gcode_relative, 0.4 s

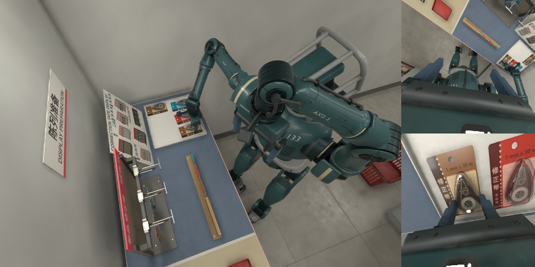R 185 -460 22, 0 0 -100, -33 -94 0, 53. L 351 28 623, 0 0 -100, 0 -100 0, 110. Base. Camera 639 166 1106, -34 -43 -84, -77 64 -1

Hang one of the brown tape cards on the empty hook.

T1 G91 G1 X46.7 Y24.9 Z47.9 A-1.6 B-6.6 C0.1 S49.8
